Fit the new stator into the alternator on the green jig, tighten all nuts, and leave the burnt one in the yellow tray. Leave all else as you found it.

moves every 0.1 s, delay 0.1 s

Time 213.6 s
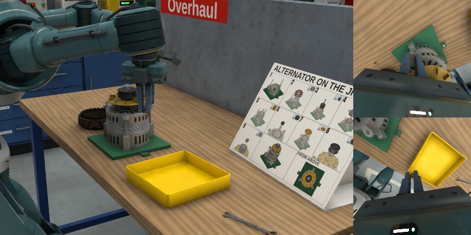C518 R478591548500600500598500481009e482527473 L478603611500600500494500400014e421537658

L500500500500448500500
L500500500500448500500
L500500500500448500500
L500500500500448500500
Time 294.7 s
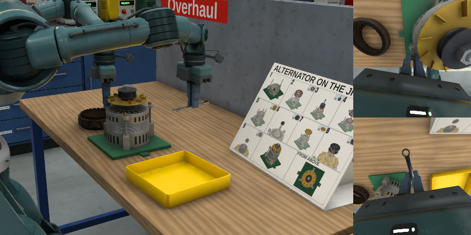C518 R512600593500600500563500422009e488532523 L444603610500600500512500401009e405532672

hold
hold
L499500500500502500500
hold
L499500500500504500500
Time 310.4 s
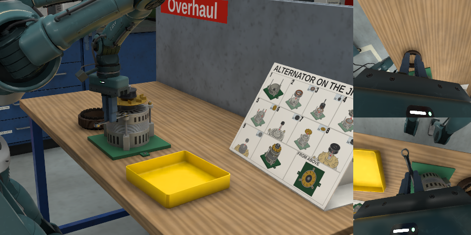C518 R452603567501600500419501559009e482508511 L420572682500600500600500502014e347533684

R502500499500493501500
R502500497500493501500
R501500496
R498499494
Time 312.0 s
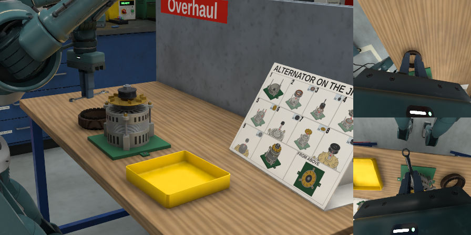C518 R433588578500600499424501565009e472497526 L420572682500600500600500502014e347533684

R486518542501507500500
R492525534501506500500
R496528525501505500500
R499525514500504500500
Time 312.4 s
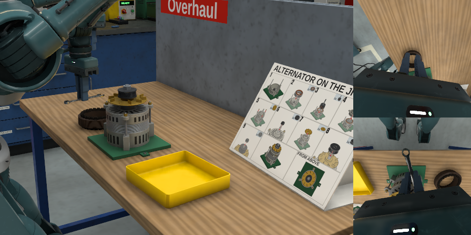C518 R428598593500600500431500572009e468502543 L420572682500600500600500502014e347533684

R500517505
R500509501501501500500
hold
hold
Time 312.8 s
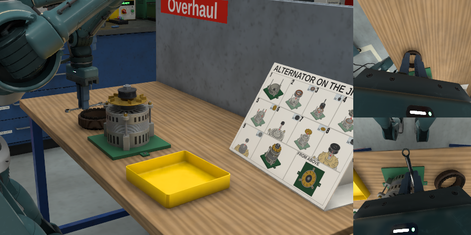C518 R428603594500600500432500574009e467504546 L420572682500600500600500502014e347533684

hold
hold
R503500498500496500500
R505500496500492500500
R507500496500490500500
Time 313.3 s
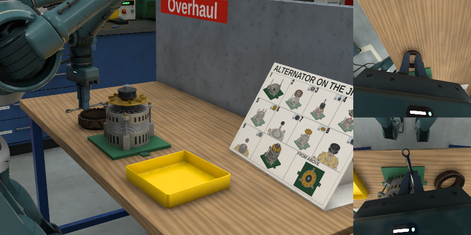C518 R429603594500600500428500569009e468504545 L420572682500600500600500502014e347533684

R507500498500490500500
R506500502500493500500
R504501506
R503501507
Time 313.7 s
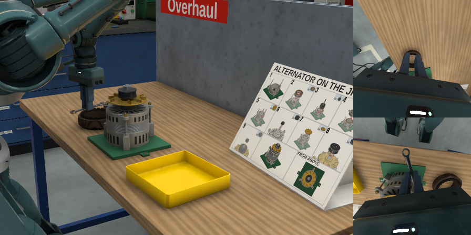C518 R432603594500600500422500562009e470506544 L420572682500600500600500502014e347533684

R502501506
R502501505
R502500504
hold
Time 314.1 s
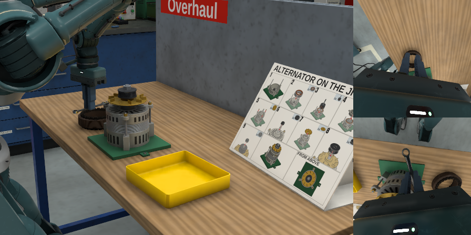C518 R432603596500600500422500562009e470507545 L420572682500600500600500502014e347533684

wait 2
R501500502
R501500503500501499500
R498500505500508499500
R495500508500515500500
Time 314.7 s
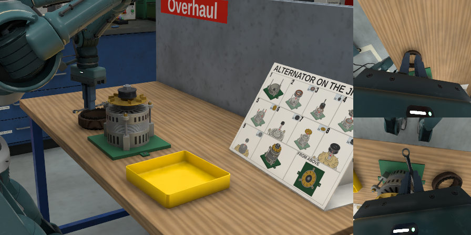C518 R432603597500600500424500565009e469507546 L420572682500600500600500502014e347533684

R493500508500518500500
R493499509501519500500
R493499510501520500500
R493499511501521500500
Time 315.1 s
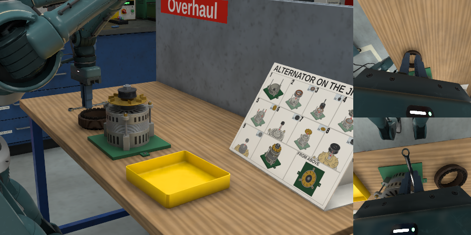C518 R429604600500600500444500583009e465506550 L420572682500600500600500502014e347533684

R494499511500520500500
R495499512500520500500
R496499512501520500500
R497499513501521500500
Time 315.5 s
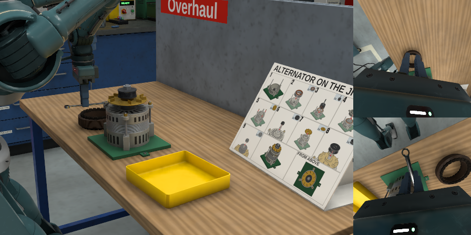C518 R427604604500600499468501595009e462505553 L420572682500600500600500502014e347533684

R498499513501521500500
R499499513501521500500
R500499514501521500500
R501499514501521499500e494501507
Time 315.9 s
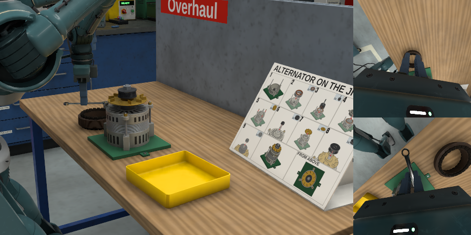C518 R425604609500600499494501600009e458505557 L420572682500600500600500502014e347533684

R502499514501521499500e498506506
R503499514501521500500
R504499514501522500500
R505499513501521499500
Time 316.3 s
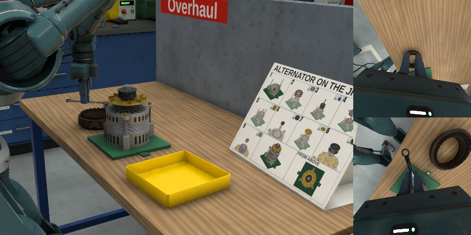C518 R426604614499600499521501598009e457507559 L420572682500600500600500502014e347533684

R504499510501514499500
hold
hold
hold
R502499500501498499500
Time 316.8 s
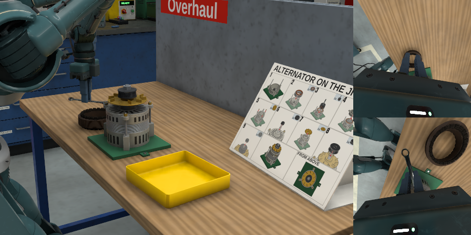C518 R426604615500600499531501595009e456507560 L420572682500600500600500502014e347533684

R501499497501493500500
R499499496501493499500
R496499498
R493499500
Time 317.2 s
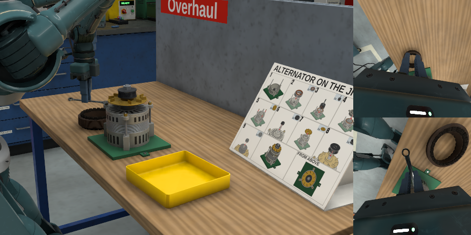C518 R426603615500600501524499597009e456506559 L420572682500600500600500502014e347533684

R491499500
R490498500
R489498499500498501500
R486499494499489501500
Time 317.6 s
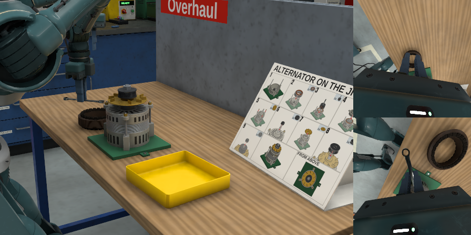C518 R421603614500600500523500597009e454505560 L420572682500600500600500502014e347533684

R482500488499479500500
R483500481500469500500
R488500475500462500500
R502500471500460500500
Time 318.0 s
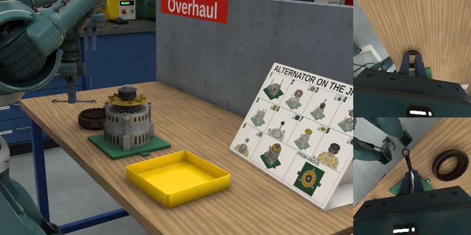C518 R415603607500600500481500598009e456505559 L420572682500600500600500502014e347533684

R517500469500461500500
R527500471500465501500
R530501476500471501500
R525501483499479500500
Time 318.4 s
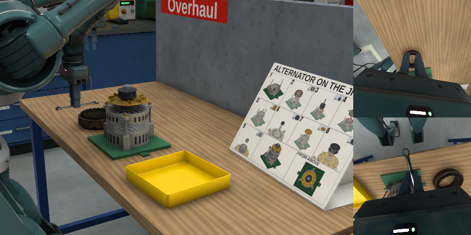C518 R424603595499600501435499576009e467506548 L420572682500600500600500502014e347533684

R517500490499487499500
R508500496500494499500
R503500499500498500500
hold
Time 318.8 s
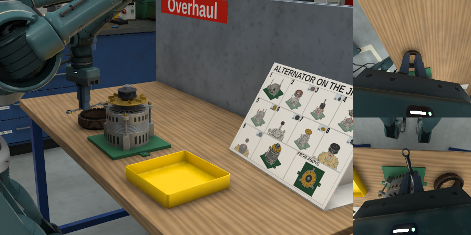C518 R429603592500600500426500567009e471507544 L420572682500600500600500502014e347533684

R500500500
hold
hold
hold
R501500503
